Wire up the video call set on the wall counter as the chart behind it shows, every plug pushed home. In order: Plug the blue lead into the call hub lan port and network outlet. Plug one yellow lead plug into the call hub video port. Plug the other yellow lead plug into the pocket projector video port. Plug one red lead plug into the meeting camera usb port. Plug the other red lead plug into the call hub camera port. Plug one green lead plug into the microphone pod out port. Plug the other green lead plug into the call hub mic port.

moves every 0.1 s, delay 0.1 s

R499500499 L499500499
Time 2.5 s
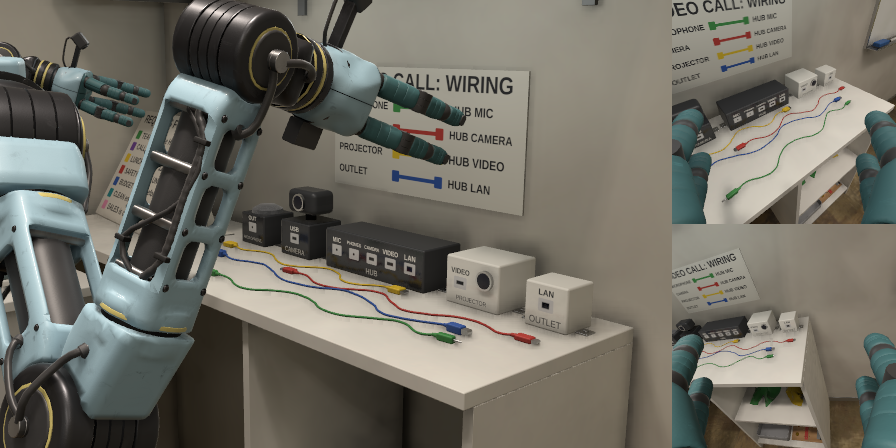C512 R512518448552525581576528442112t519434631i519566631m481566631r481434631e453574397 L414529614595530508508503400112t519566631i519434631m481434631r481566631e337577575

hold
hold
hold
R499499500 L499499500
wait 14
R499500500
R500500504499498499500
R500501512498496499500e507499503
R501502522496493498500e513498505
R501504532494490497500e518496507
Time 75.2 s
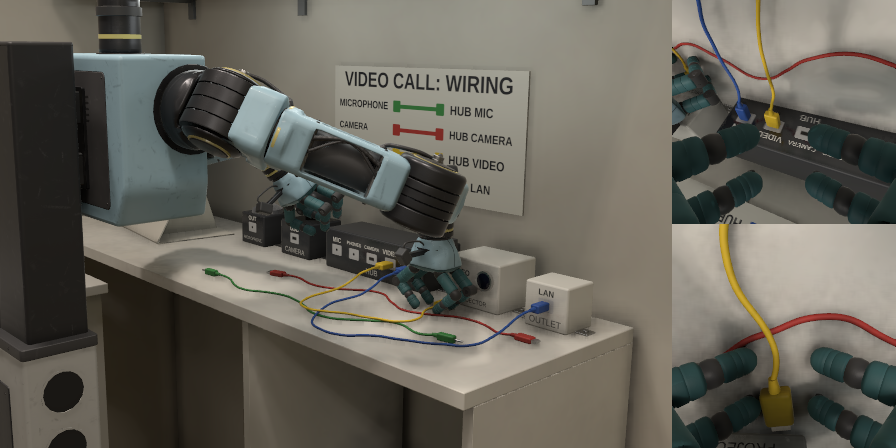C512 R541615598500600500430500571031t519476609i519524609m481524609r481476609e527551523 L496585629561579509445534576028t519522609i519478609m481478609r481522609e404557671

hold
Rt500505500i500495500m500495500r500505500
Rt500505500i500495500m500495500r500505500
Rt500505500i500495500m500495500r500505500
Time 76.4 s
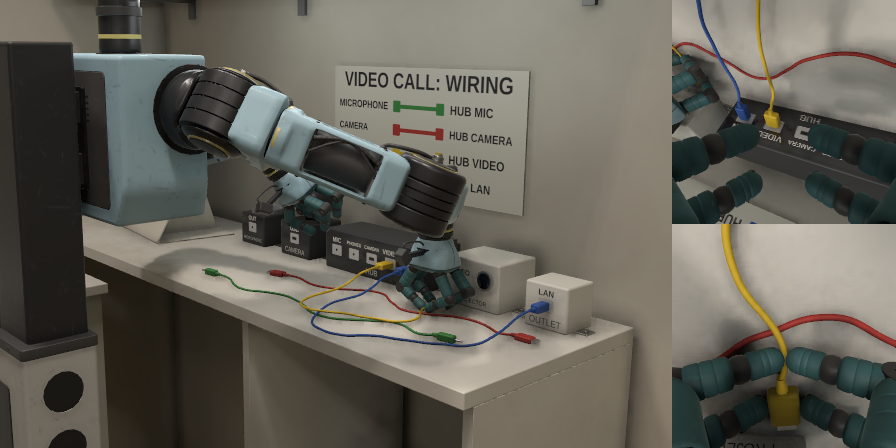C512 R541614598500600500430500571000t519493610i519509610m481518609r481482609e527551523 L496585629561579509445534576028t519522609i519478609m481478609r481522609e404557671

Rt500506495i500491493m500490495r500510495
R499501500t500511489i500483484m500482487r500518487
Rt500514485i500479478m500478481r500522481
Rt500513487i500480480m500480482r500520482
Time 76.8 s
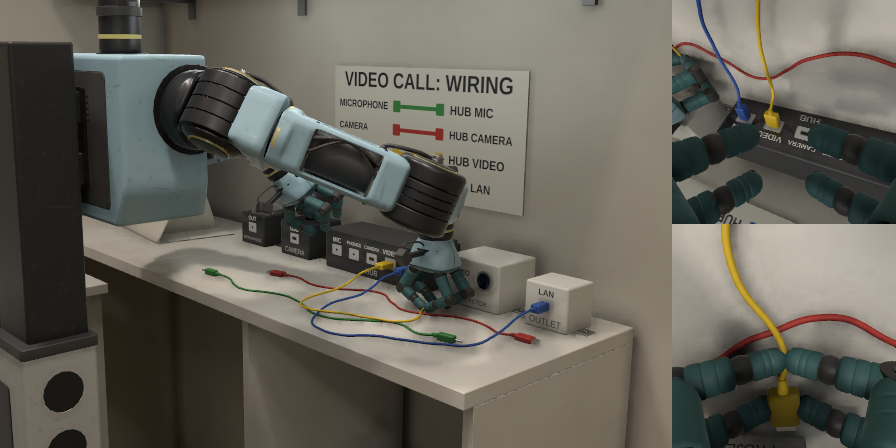C512 R541615598500600500430500571000t519496607i519506607m481515608r481485608e527551523 L496585629561579509445534576028t519522609i519478609m481478609r481522609e404557671

Rt500512490i500482483r500520483
Rt500511491
hold
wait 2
R498490499
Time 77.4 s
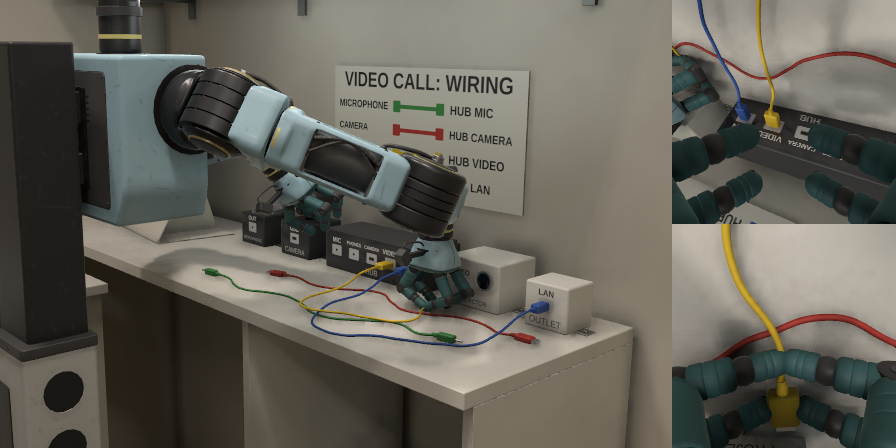C512 R540615598500600500430500571000t519496607i519506607m481515608r481485608e527551523 L496585629561579509445534576028t519522609i519478609m481478609r481522609e404557671

R496481497m500480483
R489470490
R482464484500501500500
R480463478500505500500
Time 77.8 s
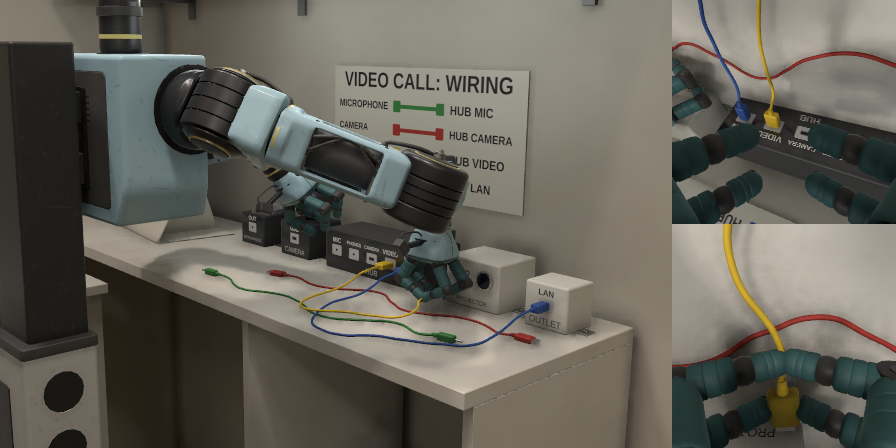C512 R538608596500600501430500571000t519496607i519506607m481515608r481485608e528548519 L496585629561579509445534576028t519522609i519478609m481478609r481522609e404557671

R483468478500509500500
R495483487499511500500
R508500498499511501500
R515511508499508501500
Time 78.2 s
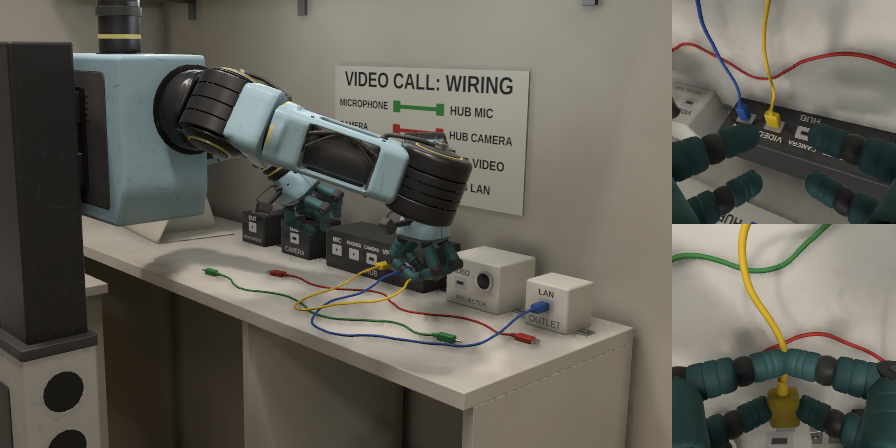C512 R536601591500600500438500579000t519496607i519506607m481515608r481485608e528546515 L496585629561579509445534576028t519522609i519478609m481478609r481522609e404557671

R515514511
R510511508
hold
hold
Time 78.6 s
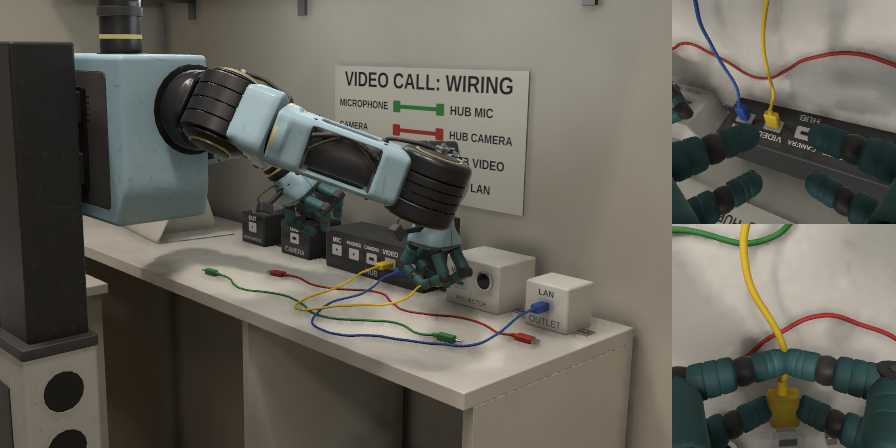C512 R540605594499600500440500580000t519496607i519506607m481515608r481485608e528548518 L496585629561579509445534576028t519522609i519478609m481478609r481522609e404557671

hold
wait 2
R502500503501499498500
R505501505503498497500
R508502507504497496500
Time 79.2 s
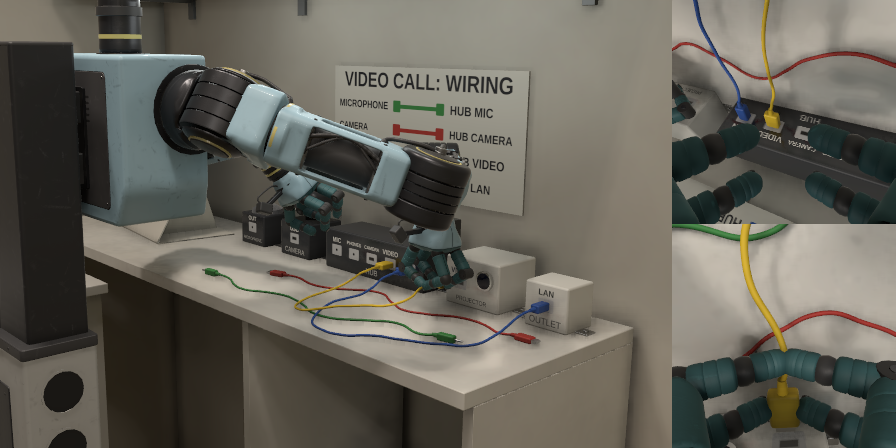C512 R541605595501600501440500580000t519496607i519506607m481515608r481485608e528548518 L496585629561579509445534576028t519522609i519478609m481478609r481522609e404557671

R509502508504497496500
R508503507503498496500
R507503506
R505502504
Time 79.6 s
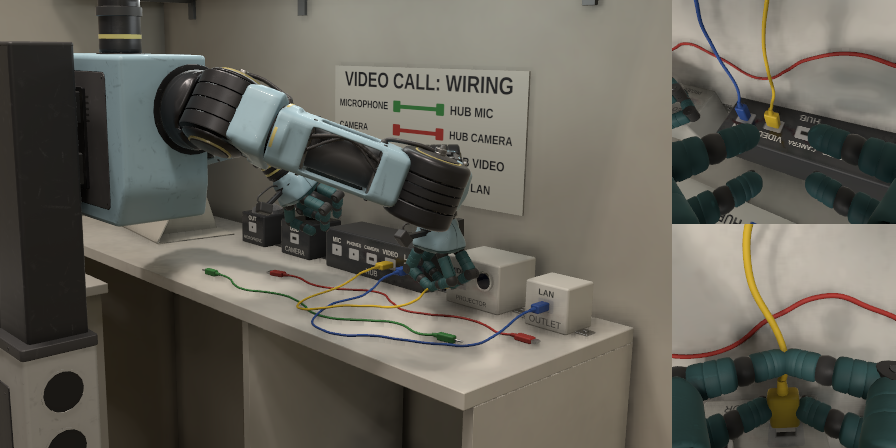C512 R543606597504600504438499578000t519496607i519506607m481515608r481485608e528548519 L496585629561579509445534576028t519522609i519478609m481478609r481522609e404557671

R504502504
R503501504
R503500504e501498505
Rt500512490i500482482e501497504
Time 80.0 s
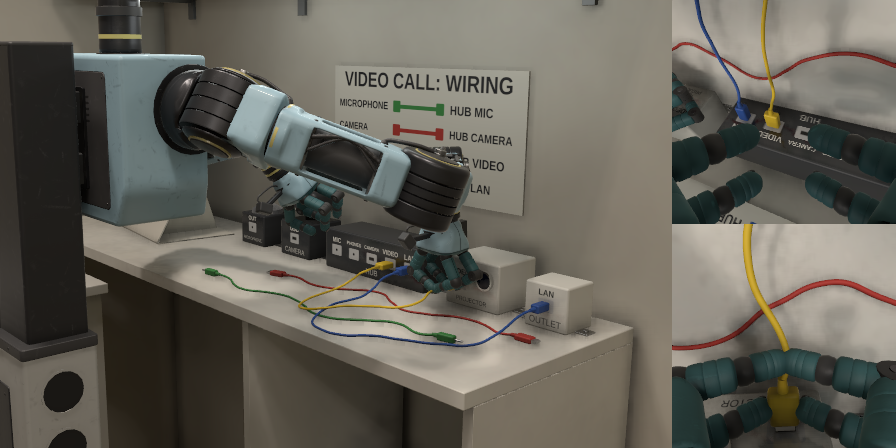C512 R545607598505600505438499578000t519496607i519506608m481515608r481485608e528548520 L496585629561579509445534576028t519522609i519478609m481478609r481522609e404557671

hold
hold
Ri500481481
hold
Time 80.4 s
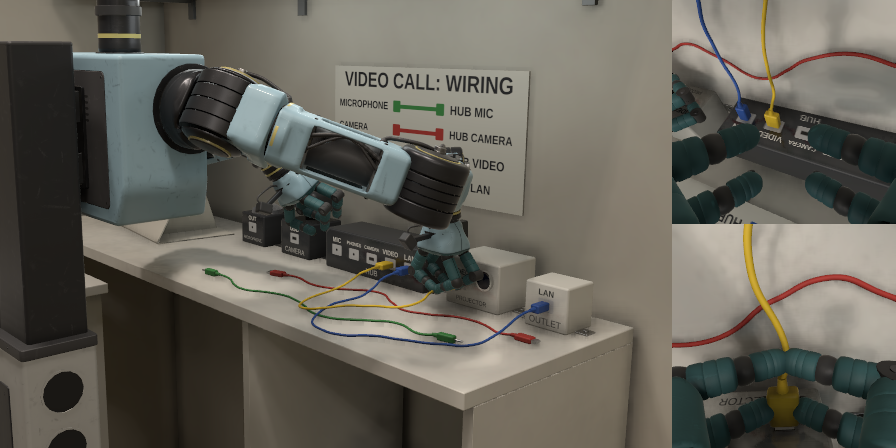C512 R545607599505600505438499578000t519496607i519506608m481513607r481486607e528548521 L496585629561579509445534576028t519522609i519478609m481478609r481522609e404557671

hold
R503499503
R505499505
R507499507
R509500508
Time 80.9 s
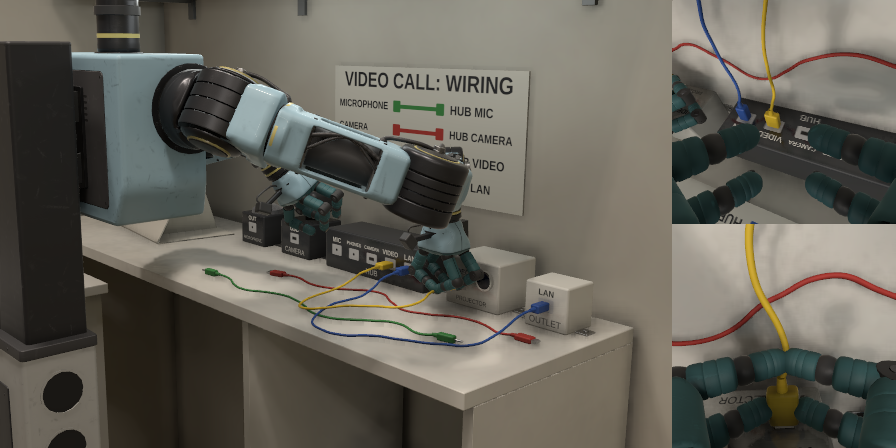C512 R546607599505600505438500578000t519495608i519506608m481514608r481484608e528548522 L496585628561579509445534576028t519522609i519478609m481478609r481522609e404557671

hold
Rr500521482
hold
R505500504500500500500
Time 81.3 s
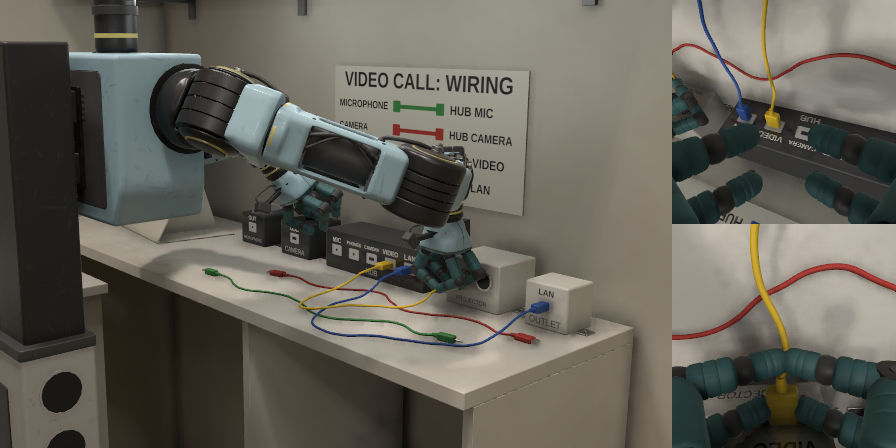C512 R546607600506600505438500578000t519495608i519506608m481514608r481484608e528548523 L496585628561579509445534576028t519522609i519478609m481478609r481522609e404557670

R502500502
R499500499
hold
hold
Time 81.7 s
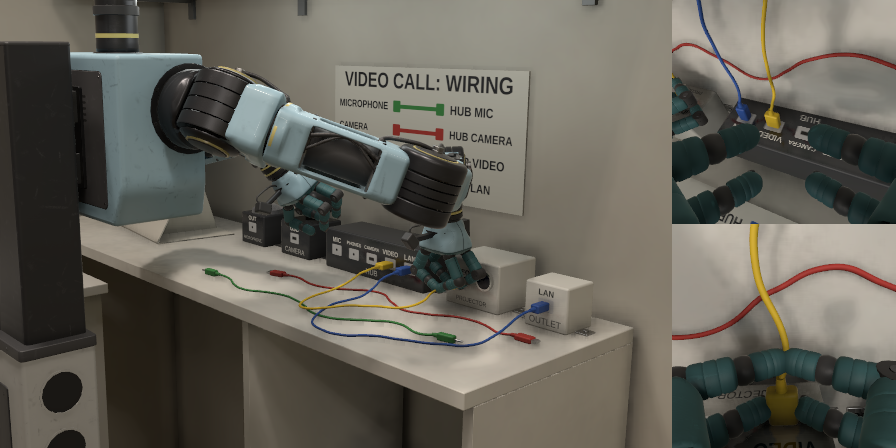C512 R546607600506600506438499578000t519495608i519506608m481514608r481484608e528548522 L496585629561579509445534576028t519522609i519478609m481478609r481522609e404557671

R499500500
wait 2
Ri500482482
Rt500506493i500488488m500486489r500516488
Rt500492499i500504497m500498497r500504496
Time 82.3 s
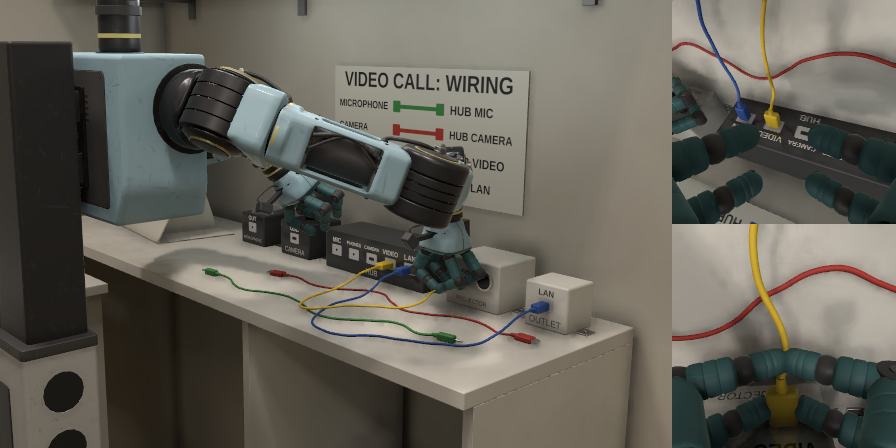C512 R546607599506600505438499578000t519494608i519506608m481514608r481484608e528548522 L496585629561579509445534576028t519522609i519478609m481478609r481522609e404557671

Rt500486501i500515501m500508501r500494501
Rt500486502i500518502m500509501r500493501
Rt500487502i500517502m500509501r500493501
Rt500493501i500507501m500504501
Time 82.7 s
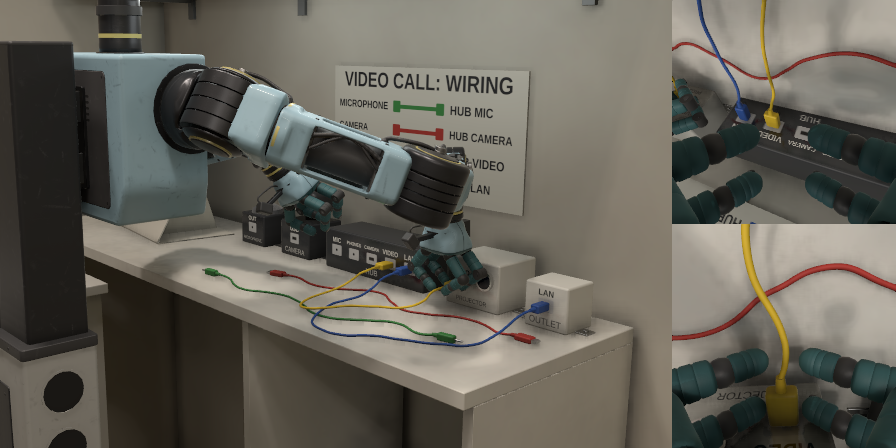C512 R546607600505600505438499578029t519478609i519524609m481523609r481477609e528548522 L496585629560579509445534576028t519522609i519478609m481478609r481522609e404557671

Rt500497500r500499500
R499498499i500499500 L498499500500499499500t500504501i500496501m500496501r500504501
R497491497m500499500 L497500501498497499500
R495483496t500497501i500502501m500502501r500498501 L496501503496493499500i500497501
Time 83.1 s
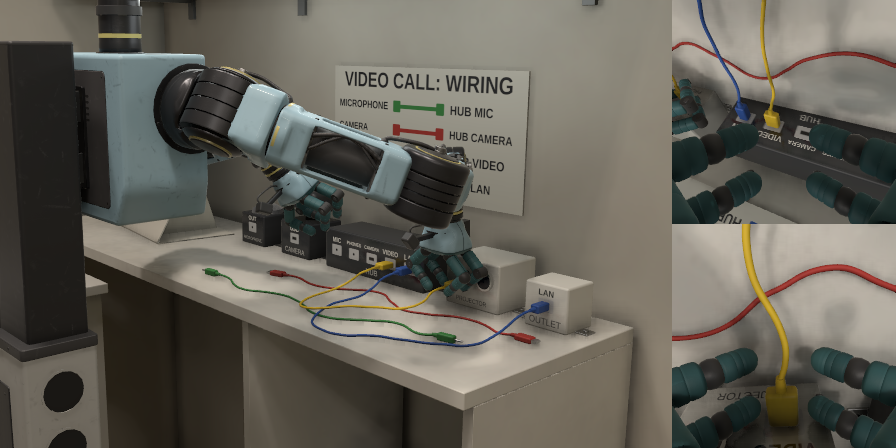C512 R546607599505600505438499578031t519477609i519524609m481524609r481477609e528548521 L496585629561579509444534576033t519524610i519475610m481476610r481525609e404557671

R491477493502503499500 L493503505493489499500r500501501
R487475492504506499500 L491504507490485498500
R485478490506510498500 L489505509488482497500
R483482490507513497500 L488505509486479497500
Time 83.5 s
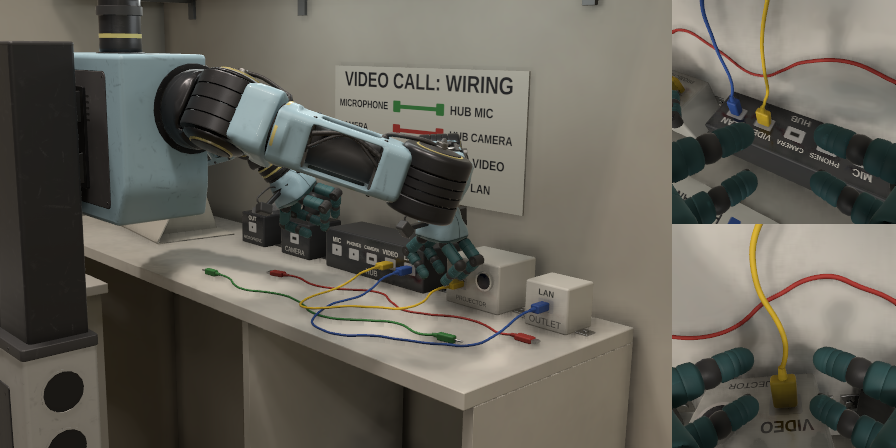C512 R543599597507599508442497581035t519474610i519525610m481525610r481475610e529546517 L494586631561579510435542564035t519525610i519474610m481474610r481526610e401560670

R483487490508516497500 L488505510486478497500
R483490491509517497500 L488505510486478498500
R483493491510518497500 L488506510486478498500
R483493491511518496500 L488506510486478499500
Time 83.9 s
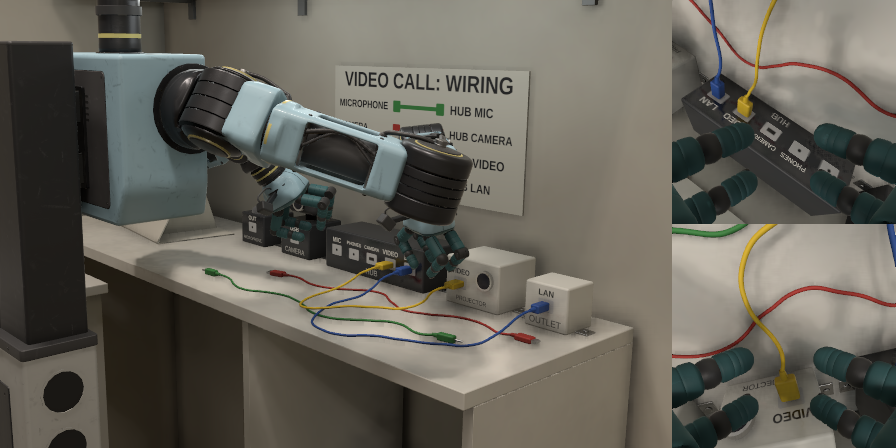C512 R539596594513598516457491590035t519474610i519526610m481525610r481475610e527544509 L491588634560579512424552540035t519526610i519474610m481474610r481526610e396563669

R483494491510519496500 L488506510487477500500
R483494492510519497500 L489507510487477502500
R483495492509519498500 L490508509488477504500
R484495493509519498500 L490508509489477505500
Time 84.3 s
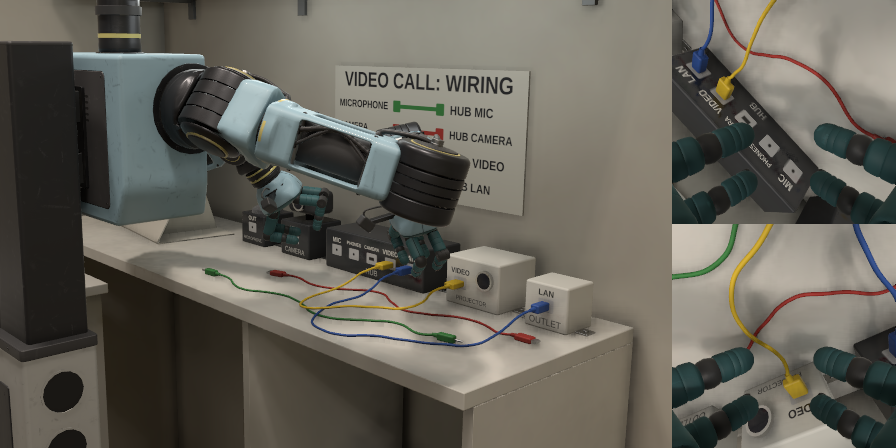C512 R534594592521595523475482595035t519474610i519526610m481525610r481475610e526544503 L487590637556581515417555512035t519526610i519474610m481474610r481526610e394566668

R485495494508519499500 L491508508489477507500
R486495494508520501500 L491508508490477509500
R487496495506520503500 L492508508490477510500e513504495
R488496496505521504500 L492509508490478511500
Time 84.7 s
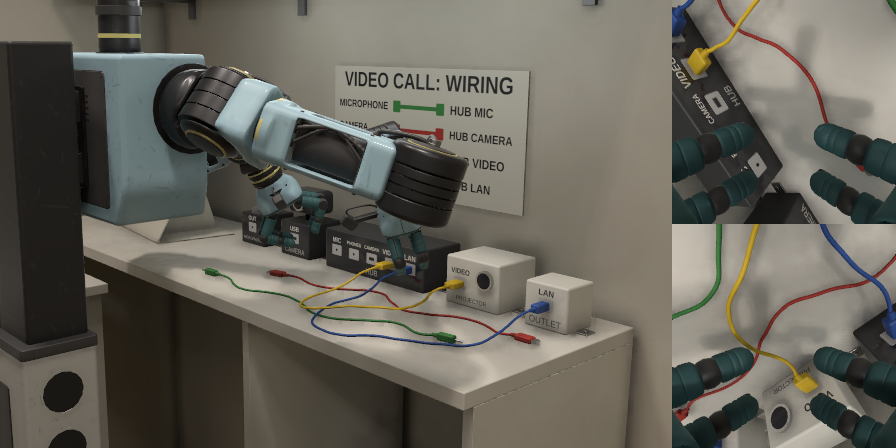C512 R530593590526593526496474596035t519474610i519526610m481525610r481475610e525544500 L484593640545588518413547485035t519526610i519474610m481474610r481526610e396568665

R489496497504520505500e501500503 L492509508490478511500
R489497498504520506500 L492509508490478511500
R489497498504520507500 L492508508490478511500
R490497498503520508500 L492509508490478511500
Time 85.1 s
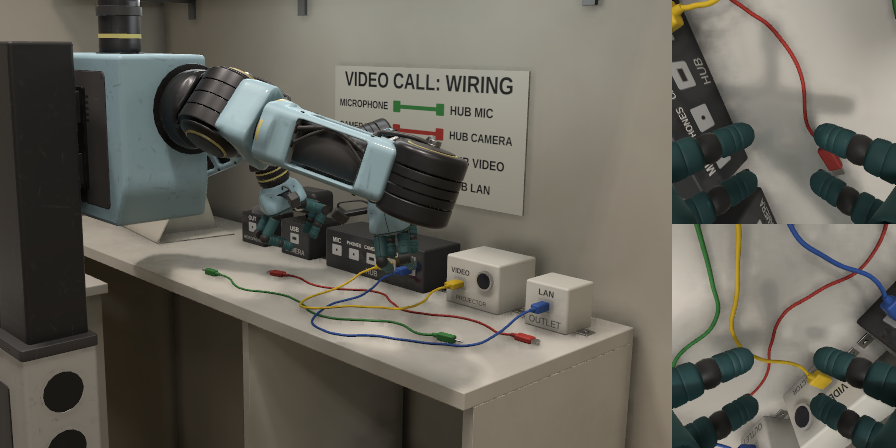C512 R526592589526593525519470594035t519474610i519526610m481525610r481475610e525544500 L482596642530594516415534460035t519526610i519474610m481474610r481526610e400569664

R490497498503520508500 L492509508490478511500e511502495
R490497499503519508500 L492509508490478511500e510495502
R490498498503519508500 L492509509490478511500e509488508
R490497498502518508500 L492509509490478511500e507483512
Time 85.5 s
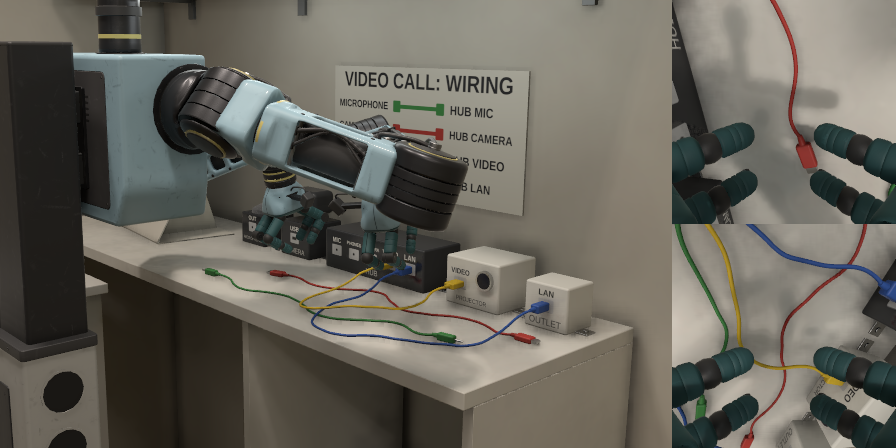C512 R523591589522595522543470585035t519474610i519526610m481525610r481475610e525545501 L479600645513599510426517435035t519526610i519474610m481474610r481526610e402569663

R490497497502517507500 L492508509491479511500e506483512
R490498497502515506500 L493507508492481509500e505484510
R492498497502513505500 L494505506493485508500e504487508
R494499498501510504500 L495504505494488506500e502490506
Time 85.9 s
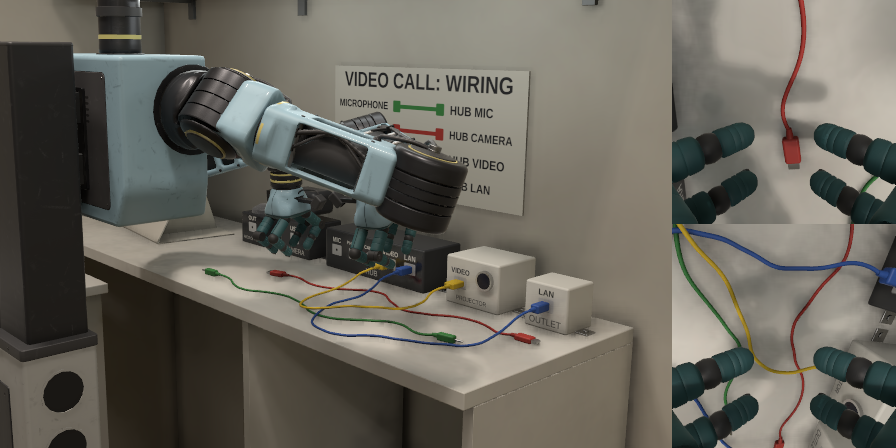C512 R521591588520596521557471577035t519474610i519526610m481525610r481475610e525545502 L477602647503600504438505422035t519526610i519474610m481474610r481526610e404564667

R496499499
hold
hold
hold
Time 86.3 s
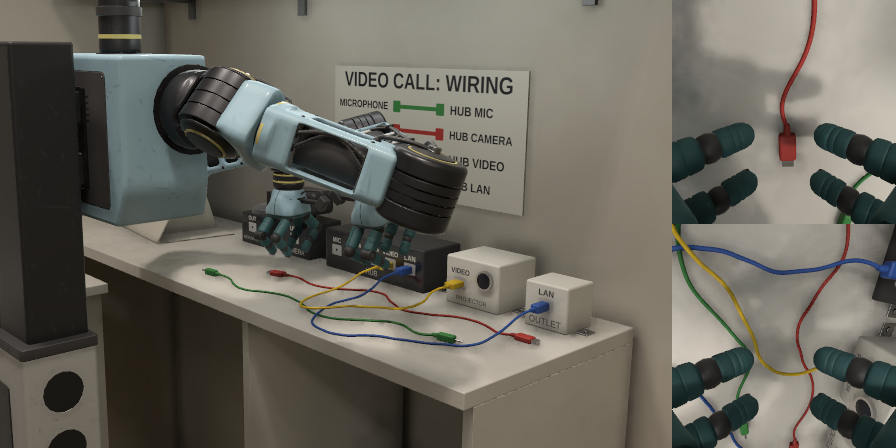C512 R520591588518596520562473574035t519474610i519526610m481525610r481475610e525546502 L477603648500600500443500418035t519526610i519474610m481474610r481526610e404562668

hold
L497509500500498500500t500496499i500504499m500504499r500496499
L496519500500496500500
L495528500500496500500r500497499
L496530500i500502499m500501499r500498499
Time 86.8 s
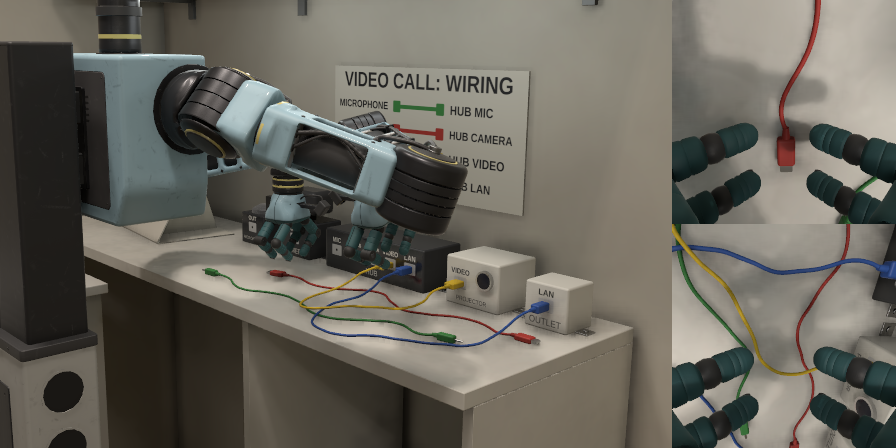C512 R520591588518596520562473574035t519474610i519526610m481525610r481475610e525546502 L476607648499600500445500416028t519522609i519478609m481478609r481523610e403564667

L497527500i500501500m500501500
L498521500
L499514500
hold
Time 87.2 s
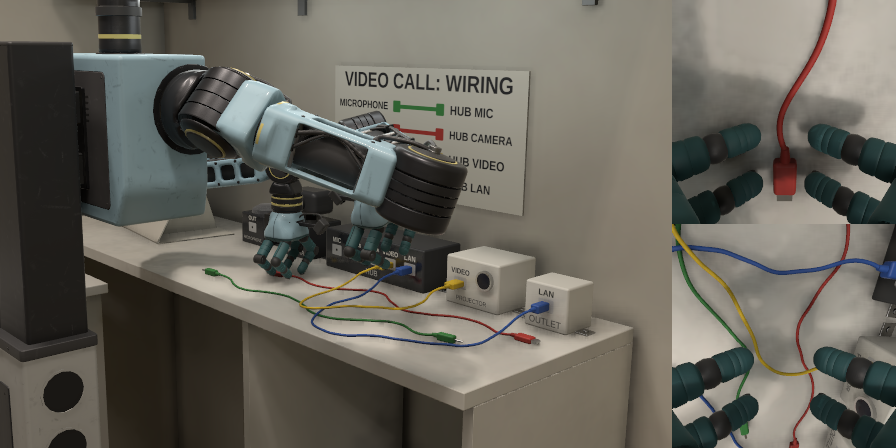C512 R520591588519596520562473574035t519474610i519526610m481525610r481475610e525546502 L476615648500600500446500416027t519522609i519479609m481479609r481522609e401566666

hold
Lt500495500i500505500m500505500r500495500
hold
hold
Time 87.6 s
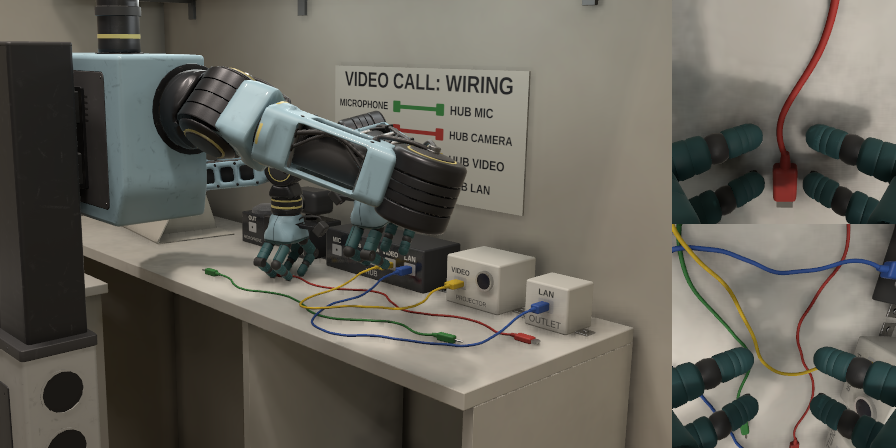C512 R520591588519596520562473574035t519474610i519526610m481525610r481475610e525546502 L476615648500600500446500416020t519518608i519482608m481482608r481518608e401566666

Lt500496501i500504501m500504501r500496501
Lt500496501i500504501m500504501r500496501
Lt500496501i500504501m500504501r500496501
Lt500495500i500504500m500499500r500501500
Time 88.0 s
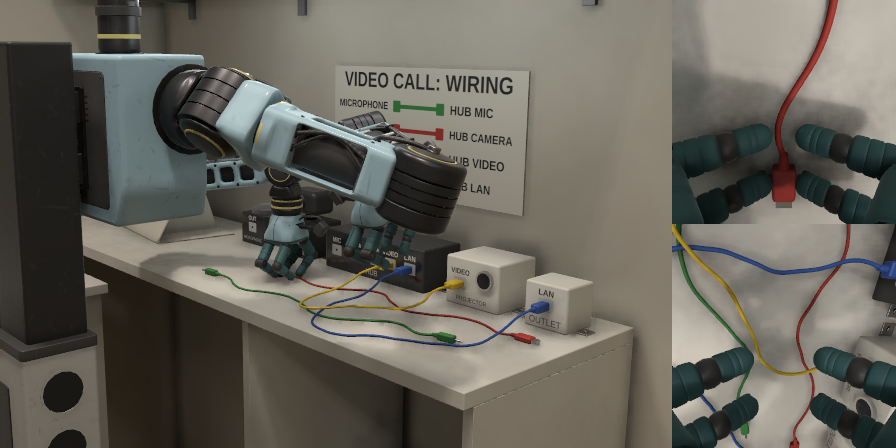C512 R520591588519596520562473574035t519474610i519526610m481525610r481475610e525546502 L476615648500600500446500416010t519513609i519486609m481485609r481515609e402566666

Lt500495500i500505500
R499499500 Lt500495500i500505500
Lt500496501i500504501
Lt500496501i500504501
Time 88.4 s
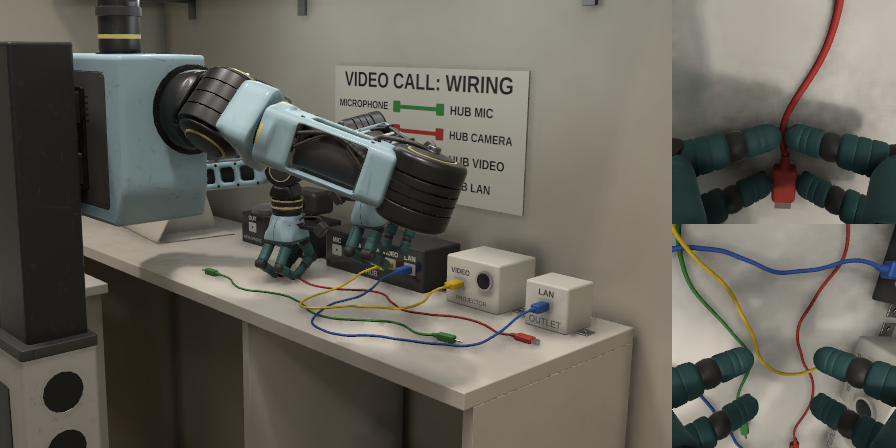C512 R520590588519596520562473574035t519474610i519526610m481525610r481475610e525546502 L476615648500600500446500416000t519507609i519492609m481484608r481516608e402566666

Lt500496501i500504501
Lt500495500i500505500
Lt500499499i500501499
Lt500494495i500509493m500509495r500491495
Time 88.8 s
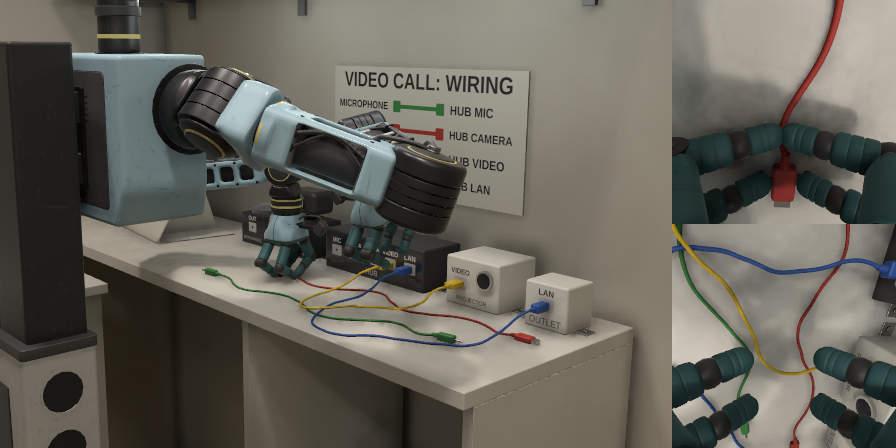C512 R520590588519596520562473574035t519474610i519526610m481525610r481475610e525546502 L476615648500600500446500416000t519505609i519492609m481484609r481516609e401566666

Lt500489490i500517485m500517488r500483488
Lt500486487i500521480m500521482r500479482
Lm500519483r500481483
hold
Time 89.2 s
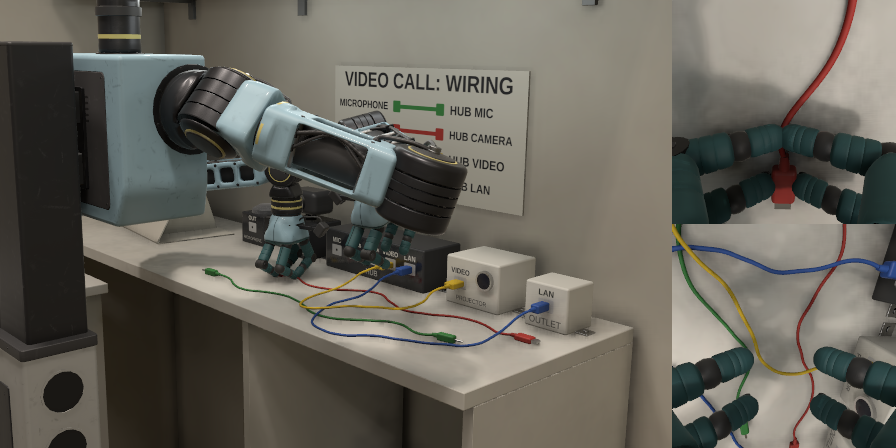C512 R520590588519596520562473574035t519474610i519526610m481525610r481475610e525546502 L476615648500600500446500416000t519505608i519493608m481487608r481513607e401566666

hold
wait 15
R496501504 L495493502
R492501508499500501500 L489486505500501500500
R488502513 L475484512500503500500
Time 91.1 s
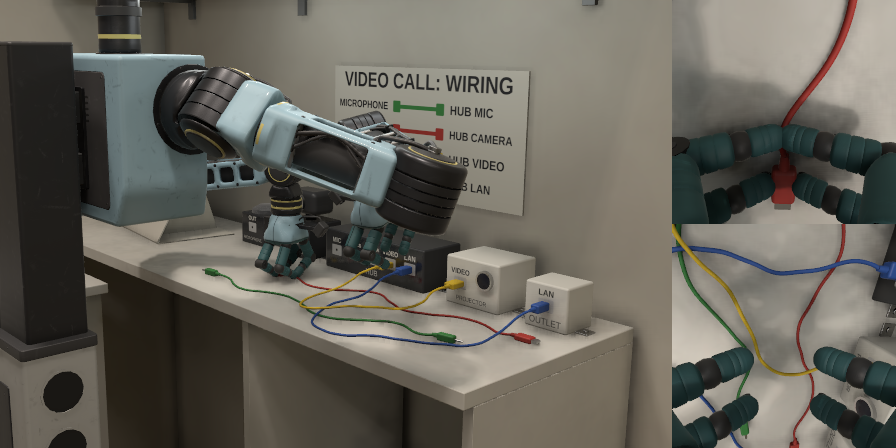C512 R519591589518596520562473574035t519474610i519526610m481525610r481475610e525546503 L474613649500600500446500416000t519505608i519493608m481487608r481513607e400566666

R484503516498500502500 L461487520500505500500
R481504519498500502500 L449491526500506500500
R478505522498500503500 L443493529500507500500
R477505525497500503500 L440494530500508501500
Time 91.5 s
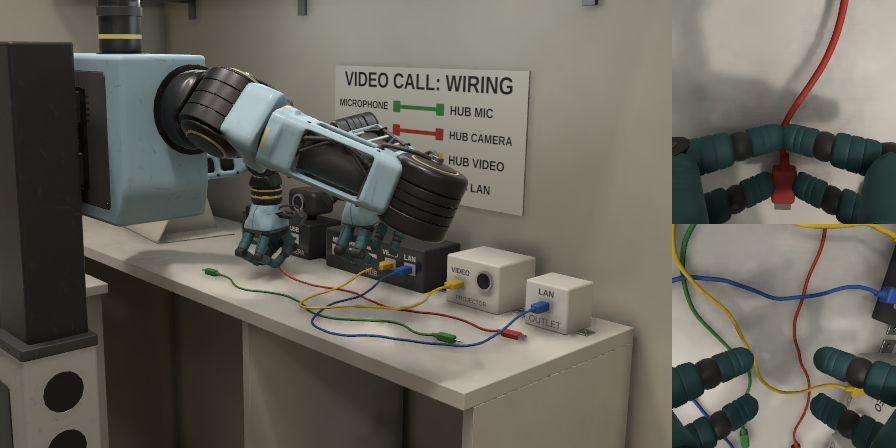C512 R515592594516597518562476574035t519474610i519526610m481525610r481475610e526550511 L462610655501600500441501419000t519505608i519493608m481487608r481513607e386563671

R475505527497500503500 L440494530500508501500
R474506528497500503500 L439494530500508501500e438465508
R473506529497500503500 L439494531500508501500e439459504
R472507529497500503500 L439494531500508501500e441453500
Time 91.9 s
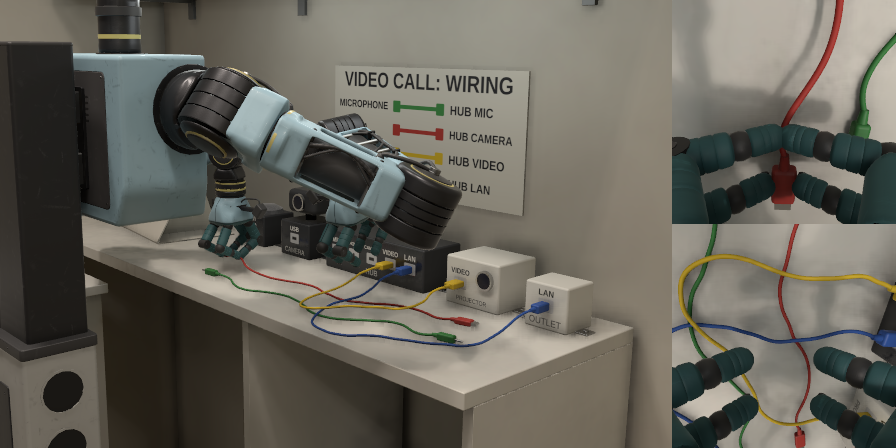C512 R506594604512598514563482575035t519474610i519526610m481525610r481475610e525555524 L441608666501600500434501425000t519505608i519493608m481487608r481513607e367553673

R471506530497500503500 L440494531500508501500
R471507530497500503500 L440494531500507501500
R472506530497500503500 L442494533500507501500
R473507529497500503500 L443495535500506501500
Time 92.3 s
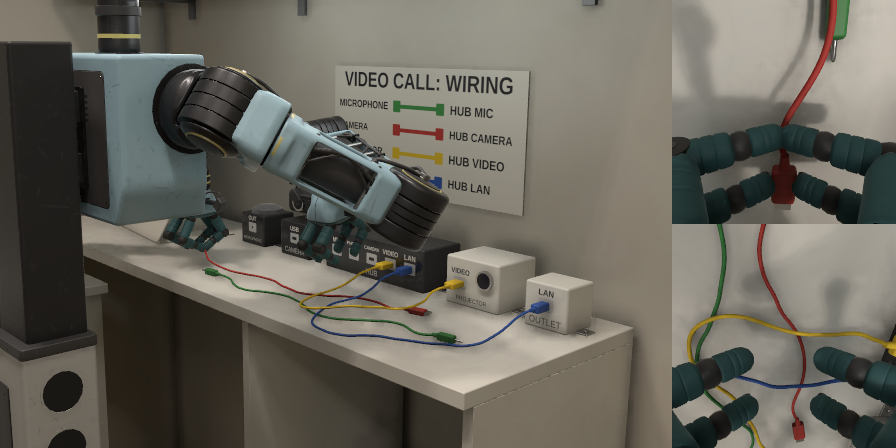C512 R497597613509599509564487576035t519474610i519526610m481525610r481475610e522559538 L422607676500600500428500431000t519504608i519493608m481487608r481513607e349536671

R473506529497500504500e487503540 L445495538
R472506529497500504500 L447496540500503500500
R472506529497500504500 L448497541
R473506529497500503500 L447497540
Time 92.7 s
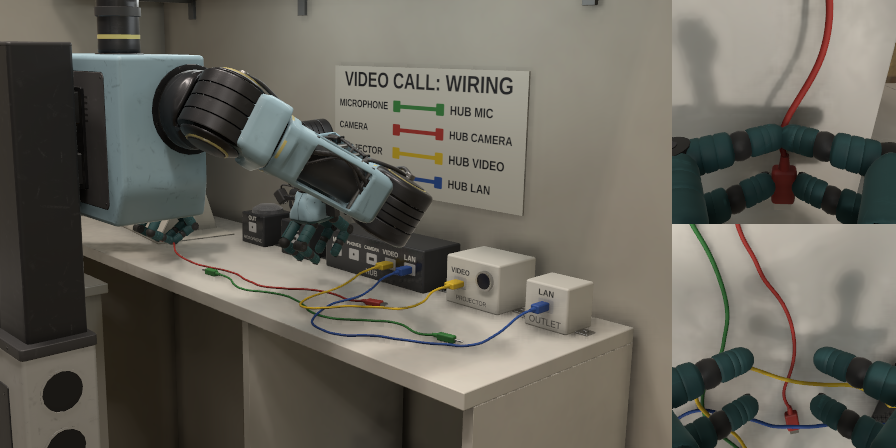C512 R489599622506600506564492576035t519474610i519526610m481525610r481475610e518560550 L408606687500600500426500433000t519504608i519493608m481487608r481513607e340520666

R474506528497500503500 L445498537
R476506525498500503500 L448498540
R478505522498500503500 L454498545
R482504519 L462498549
